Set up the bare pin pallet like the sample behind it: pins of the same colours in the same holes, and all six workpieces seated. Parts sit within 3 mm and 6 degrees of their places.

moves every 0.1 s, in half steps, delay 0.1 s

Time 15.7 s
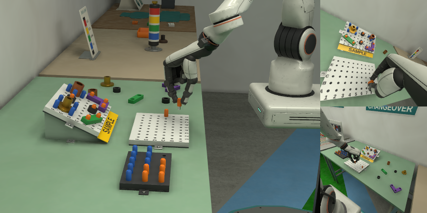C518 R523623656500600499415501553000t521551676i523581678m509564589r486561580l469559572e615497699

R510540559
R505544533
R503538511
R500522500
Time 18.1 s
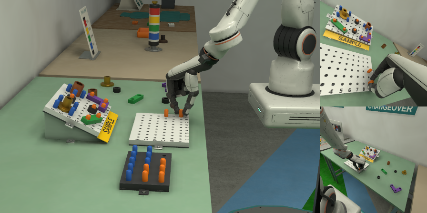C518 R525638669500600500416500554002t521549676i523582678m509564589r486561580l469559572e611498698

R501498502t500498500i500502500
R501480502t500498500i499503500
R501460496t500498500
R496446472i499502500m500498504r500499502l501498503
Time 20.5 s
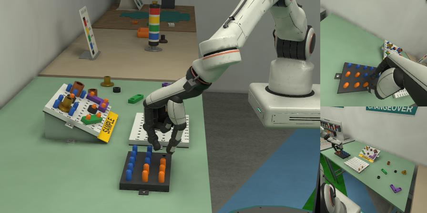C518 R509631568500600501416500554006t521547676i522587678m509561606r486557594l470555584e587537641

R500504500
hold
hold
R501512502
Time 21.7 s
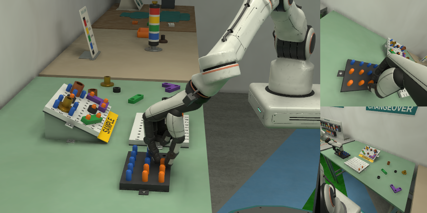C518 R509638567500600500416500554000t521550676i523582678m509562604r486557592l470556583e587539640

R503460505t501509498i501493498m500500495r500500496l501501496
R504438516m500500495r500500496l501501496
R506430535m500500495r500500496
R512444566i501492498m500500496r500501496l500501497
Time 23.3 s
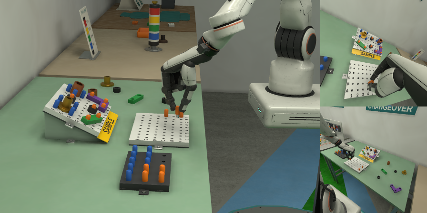C518 R521623635500600499416500553000t521551677i523582678m509564589r486560580l469559572e606501686

R517510603
R515526584
R510540557
R504544530
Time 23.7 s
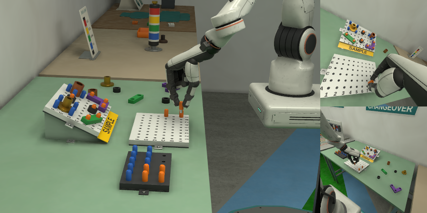C518 R524628656500600499416501553000t521551677i523582678m509564589r486560580l469559572e613498697

R501538511
R502522501
hold
hold
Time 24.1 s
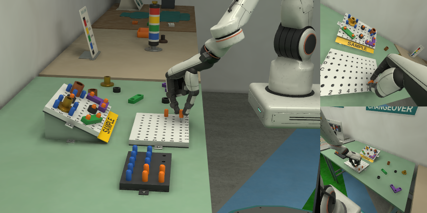C518 R524634657500600500416500554000t521551677i523582678m509564589r486560580l469559572e610498695

R499498502
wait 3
R499500502
hold
hold
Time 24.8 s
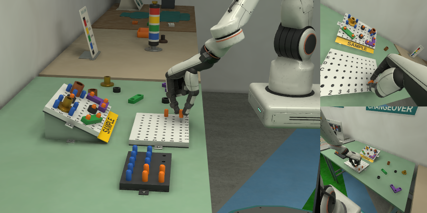C518 R524634657500600500416500554000t521551677i523582678m509564589r486560580l469559572e610498695

hold
R500500500
R501502498
R500506500
R501508502
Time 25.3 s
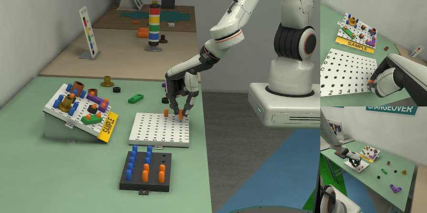C518 R524634656500600500416500554000t521551677i523582678m509564589r486560580l469559572e609498694

R501508502
R501508502
hold
hold
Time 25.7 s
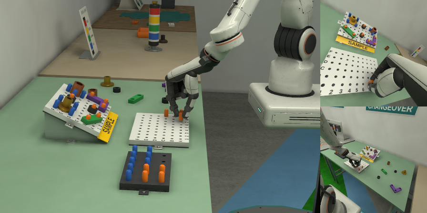C518 R524636657500600500416500554000t521551677i523582678m509564589r486560580l469559572e608499693

hold
R500502500
R500506500
hold
hold
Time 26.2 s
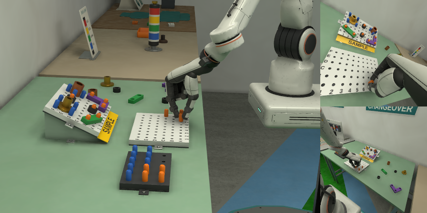C518 R524637656500600500416500554000t521551677i523582678m509564589r486560580l469559572e607499692

hold
R501502502t501504499i501496499
R501504502t499500500i500499500
Rt500499500i500501500
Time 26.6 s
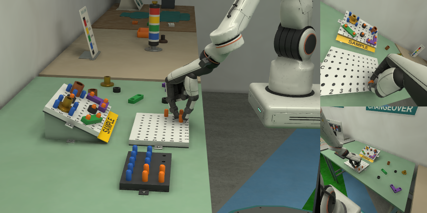C518 R524638656500600500416500554001t521551677i523582678m509564589r486560580l469559572e607499692

R499500502t500499500i499502500
R499484502t500498500i499503500
R501462498t500498500i499503500
R497446474t501497500i500503500m500500501r500500501l500500501
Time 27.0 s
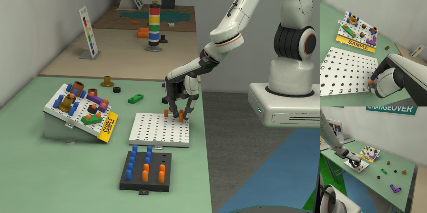C518 R524636656500600500416500554005t521548677i522584678m509564589r486560580l469559572e608499693

R492444443m500498507r500500504l501498505
R487460417t500499500m500499506r500498505l500498504
R484480399m500499510r500497509l501498507
R484496393m500500506r500498507l500499505
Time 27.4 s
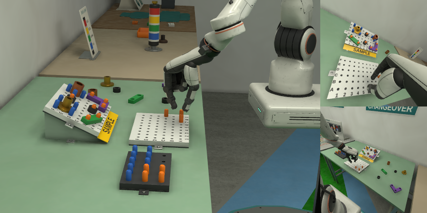C518 R521625640500600500416499554008t521546677i522587678m509562596r486558586l469557578e607500689

R484500391m499501505r500499506l500500504
R484500393m499500503l500500502
R483498395m500500503r500500503l501500502
R485498395m500500503l501500502
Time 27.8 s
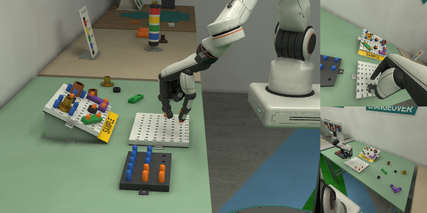C518 R518626619500600501416499554008t521546677i522587678m509562602r486557592l469557582e601504677

R484498393m500500503l501499502
R483498395
R483498395
R484498391
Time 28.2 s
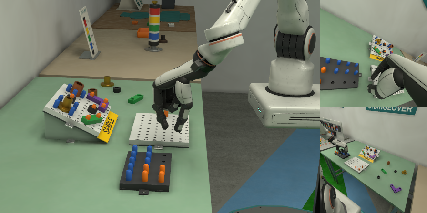C518 R514625596500600501416500554008t521546677i522587678m509562605r486557594l470556584e595513662

R485500395
R485500395
R483502397
R486510406
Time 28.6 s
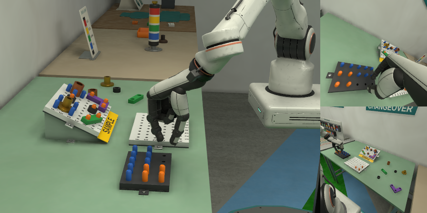C518 R510626569500600501416500554008t521546677i522587678m509562605r486557594l470556584e588533643

R489518424
R491524452
R496526478
R497516495
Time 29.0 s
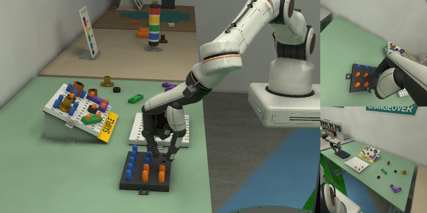C518 R509631558500600501416500554008t521546677i522587678m509562605r486557594l470556584e586547635

R500504500
hold
hold
hold
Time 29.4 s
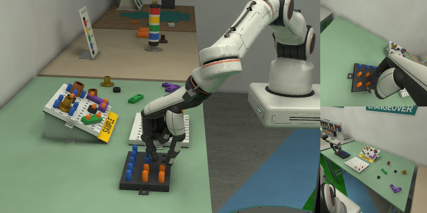C518 R509632557500600500416500554008t521546677i522587678m509562605r486557594l470556584e586548635

hold
hold
R501496502
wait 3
R503514503
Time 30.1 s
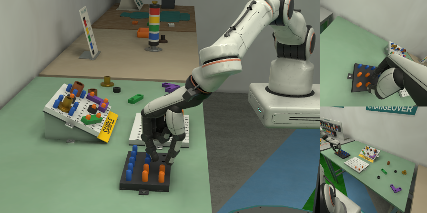C518 R509632557500600500416500554008t521546677i522587678m509562605r486557594l470556584e586548635

R504528501t500504500i500496500
R504530501t500506500i500494500
R503516503t500506500i500494500
R501504502t500506500i501493500
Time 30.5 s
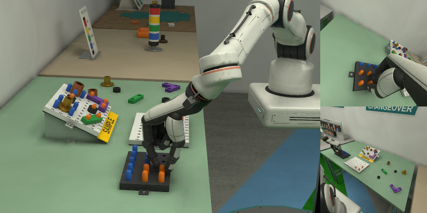C518 R509637557500600500416500554003t521549677i522584679m509562605r486557594l470556584e586549634

R501502502t500503498i501495498
Rt501507497i501492497m500500496r500501496l500500497
R501498502t501510496i501491496r500500496l501500496
R501482502m500500495r500500496l501501496
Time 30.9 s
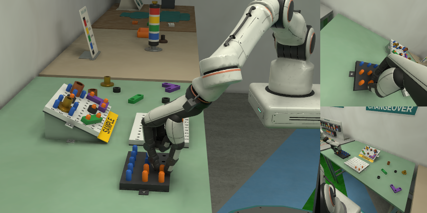C518 R509638557500600500416500554000t521551676i523581678m509562603r486558591l470556582e586550634

R501462504m500500495r499500496l501501496
R500436515t501508498r499500496
R499426531m500500496r500501496l500501497
R494442563m500500496r500501496l500501497
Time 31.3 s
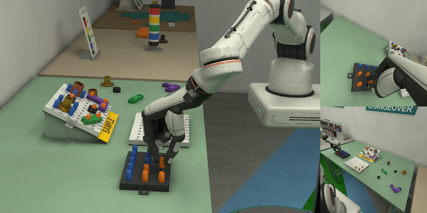C518 R509629559500600500416500554000t521551676i523581678m509563598r486557586l470557578e587542637

R490468591
R488488605t502509498m500500496r500501496l500501497
R489494607
R490498605m500500496r500501497l500501498
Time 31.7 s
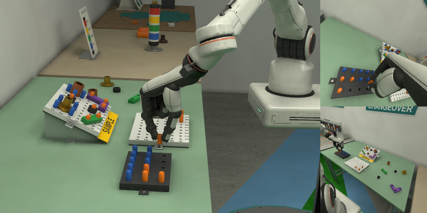C518 R506623578500600499416500554000t521551677i523581678m509563593r486559582l469558574e589524651

R489498607m500501497r499502498l500501499
R490498603
R490498605
R490498605
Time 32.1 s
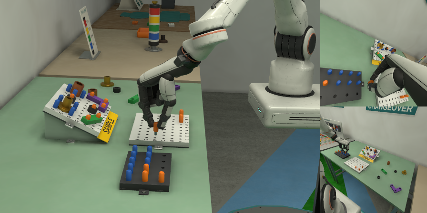C518 R504623600500600499416500553000t521551677i523581678m509564590r486560580l469559572e591513665

R489496607
R490496605
R490498605
R488504603
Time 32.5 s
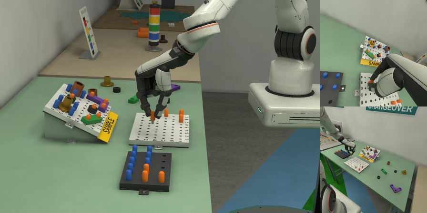C518 R501623623500600499415501553000t521551677i523581678m509564590r486560580l469559572e594506677

R489512601
R493526581
R494536563
R496538534
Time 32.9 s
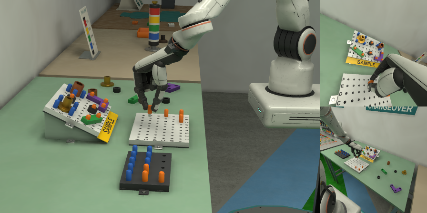C518 R499626641500600499416501554000t521551677i523581678m509564590r486560580l469559572e596504684

R500536515
R501520504
R501504502
hold
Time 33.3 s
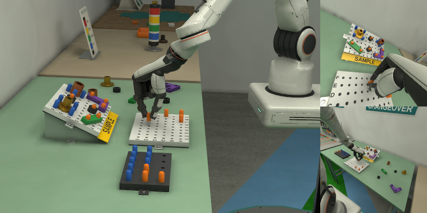C518 R498633645500600500416500554000t521551677i523581678m509564590r486560580l469559572e593505683

hold
R503504503
R503508503
R503508503
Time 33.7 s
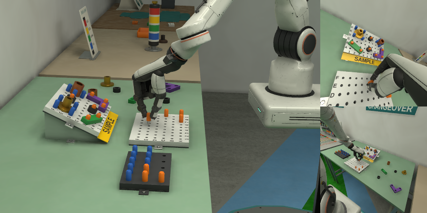C518 R499634646500600500416500554000t521551677i523581678m509564590r486560580l469559572e593505683

R501506502
R501508502
R501508502
hold
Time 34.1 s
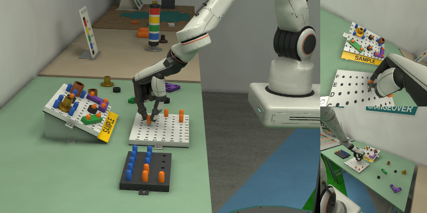C518 R499636646500600500416500554000t521551677i523581678m509564590r486560580l469559572e592506682

hold
hold
R500502500
R500506500t501507498i501494498
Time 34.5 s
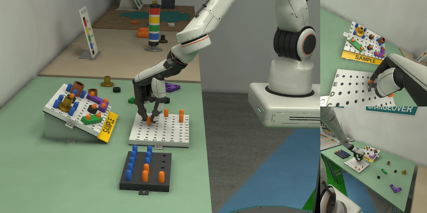C518 R499636646500600500416500554000t521551677i523581678m509564590r486560580l469559572e592506682

R501508502t500502499i500498499
R501506502t500499500i500501500
Rt500499500i500501500
R501498502t500498500i500502500
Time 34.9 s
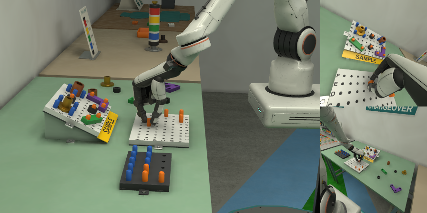C518 R499638645500600500416500554003t521549677i523582678m509564590r486560580l469559572e591506681

R501480502t500498500i499503500
R502462499t500497500i499504500
R502446473m500498504r500499502l501498503
R502442444500498500500m500497506r500499505l501497504
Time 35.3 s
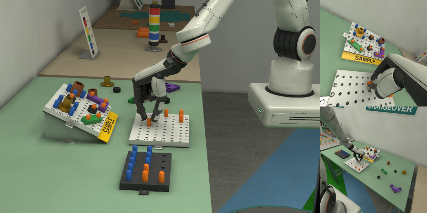C518 R499633645500600500416500554007t521547677i522586678m509564590r486560580l469559573e594505683

R502458417500496500500m500496507r501496507l501497508
R502480402m500500509r500498509l500499505
R501496392501496498500l501500503
R499498389m499502505r500501505l501500502
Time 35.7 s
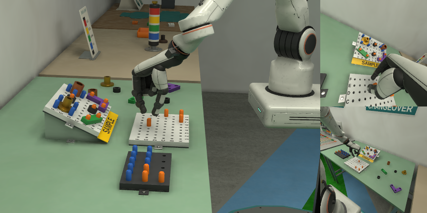C518 R499626626500600500415500552007t521546677i522587678m509561600r486557589l469556580e592509674

R501498392498496499500m499500503r500500503l501500502
R502498396498496501500m500500503l500500502
R503498392498496501500r500500501l500500502
R503500392498496499500l500500502
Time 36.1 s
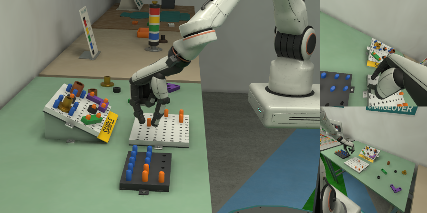C518 R499626602500600501413499550007t521546677i522587678m509561604r486557593l469556583e588518661

R500498394498496499500
R500498394498496501500l501499501
R502500394498496501500
R501504398
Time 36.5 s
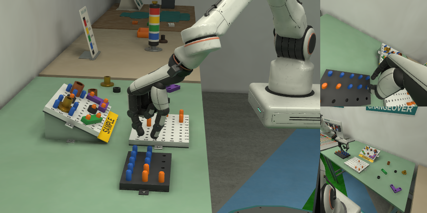C518 R499626579500600501412499548007t521546677i522587678m509562605r486557593l470555584e584531647

R500510408496496501500
R500516421
R500522452498496501500
R500526477
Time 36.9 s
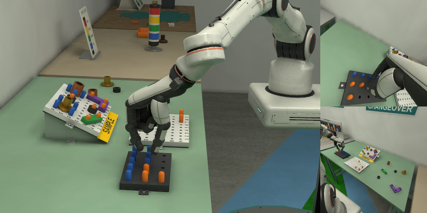C518 R499628561500600501412500547007t521546677i522587678m509562605r486557593l470555585e582545638

R499516496
R500502500
hold
R501498502
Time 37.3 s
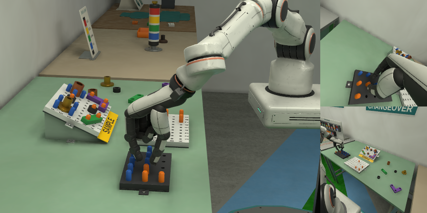C518 R499632558500600500411500545007t521546677i522587678m509562605r486557593l470555585e582550636

R501500502
R501514502
R501528502t500503500i500497500
R501528502t500505500i500495500
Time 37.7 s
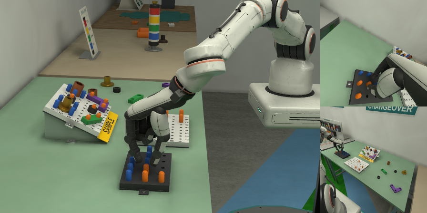C518 R499635558500600500411500545007t521546677i522587678m509562605r486557593l470555585e582550636

R501516502t500505500i500495500
R501504502t500505500i501494500
R503500503t500501499i500498499
Rt501505498i501495498m500500499r500500499l500501499
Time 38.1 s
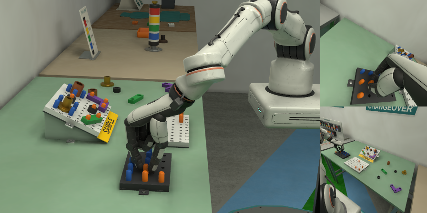C518 R499638558500600500411500545001t521550677i522582679m509562605r486557593l470555585e582551635

R501496502t501509497i501492497m500499495r500500496l501500496
R501480502l501501496
R501462504m500500495r500500496l501501496
R504438514m500500495r500500496l501501496
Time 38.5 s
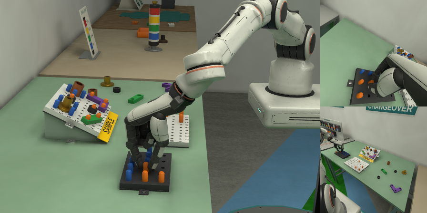C518 R499635558500600500411500545000t521551676i523581678m509561600r486557589l470556580e582550636

R508428529r500500496
R513442554m500500496r499501496l500501497
R517472576m500500496r499501496l500501497
R519488589
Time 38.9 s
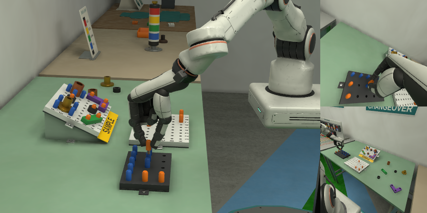C518 R500624566499600500411500545000t521551676i523581678m510562595r486557585l470557576e584538641

R522492600m500500496r500501497l500501497
R524496603
R525498607m500501497r500502498l500501498
R525496605
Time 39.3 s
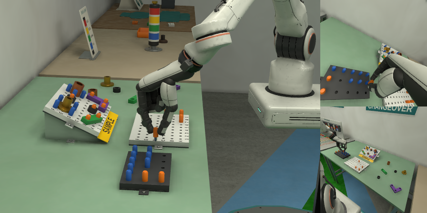C518 R505623590499600499411500545000t521551676i523581678m510562591r486558581l469559573e591517659

R523498605m500502498r499502499
R523498605
R523498607r499502499
R523498605
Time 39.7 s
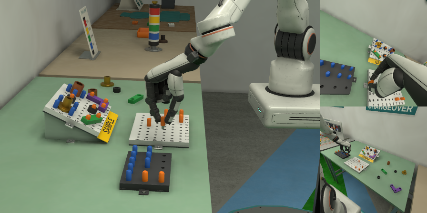C518 R510623612499600499411500545001t521551676i523581678m510564589r485560580l469559572e597507674

R523500605
R524502603
R522508600
R518520587
